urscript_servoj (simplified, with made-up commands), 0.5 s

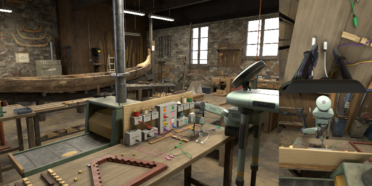R joints 71 88 -63 137 118 -99 -36, 507 24 62, -7 22 -97, 96 29 0, 45. Torso joints 589. Base. Camera -392 1554 698, 71 -68 -16, -70 -72 -2
servoj([1.2457, 1.5362, -1.1031, 2.3937, 2.0519, -1.7205, -0.6288])
rq_move(160)
set_torso([0.589])
set_base([0.000, 0.000, 0.0000])

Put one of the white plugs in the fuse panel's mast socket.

servoj([1.2598, 1.5170, -1.1291, 2.4145, 2.0178, -1.7084, -0.6160])
rq_move(191)
